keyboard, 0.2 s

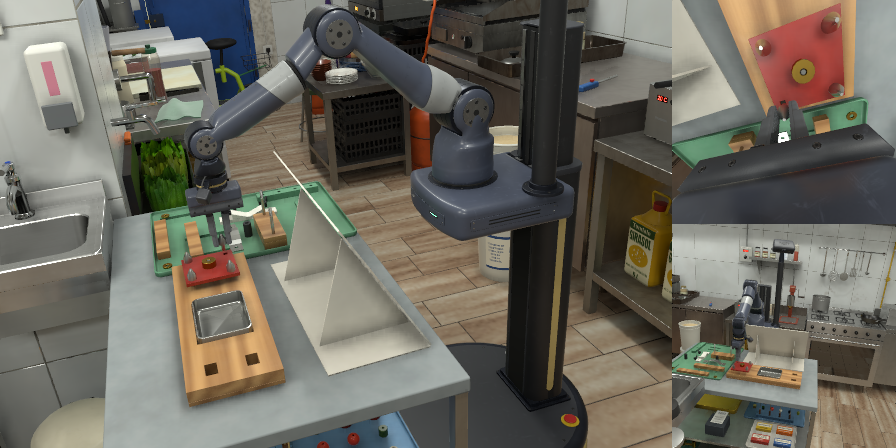R -299 605 1222, 0 100 0, -95 0 -30, 17. Base. Camera 1556, -4 43 90, 100 8 0

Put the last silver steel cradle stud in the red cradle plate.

> d1 f1 x7
